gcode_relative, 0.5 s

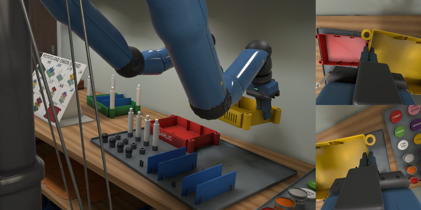R 682 -133 205, 34 -7 -94, -20 -98 0, 7. L 731 105 206, 34 -7 -94, -20 -98 0, 7. Base. Camera -361 -648 527, 69 67 -27, 71 -71 6

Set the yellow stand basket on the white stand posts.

T1 G91 G1 X0.0 Y0.0 Z0.0 A0.0 B0.0 C0.0 S0.4
T2 G91 G1 X0.0 Y0.0 Z0.0 A0.0 B0.0 C0.0 S0.0
M100 (base) 3.5 112.8 0.2
